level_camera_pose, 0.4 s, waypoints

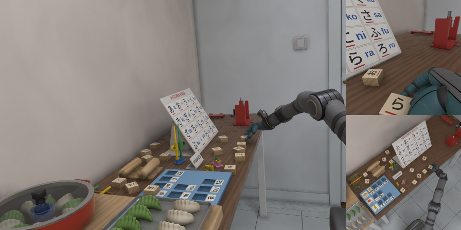R 310 372 1287, -73 68 3, 4 0 100, 21, tips 12 16 104, 13 62 106, 5 37 61. Base. Camera 404, -2 18 98, 99 10 0
R578593572427568503504500600021t500500500i500500500m500500500 B500500500

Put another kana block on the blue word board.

R571579560428569491488500599006t501514497i502488497m500500496
